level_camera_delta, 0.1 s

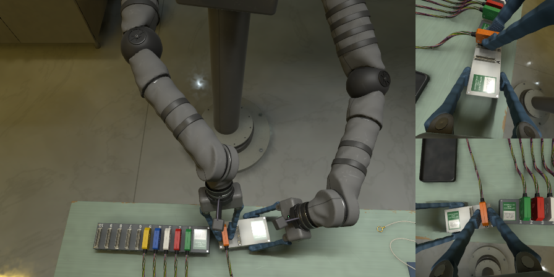R 10 823 126, 6 89 -45, -99 1 -13, 12. L 89 866 136, -68 73 -9, -13 0 99, 69. Camera 892, -4 90 44, 100 4 0

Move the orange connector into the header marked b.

R501505500500500500488 L501518503500501497491
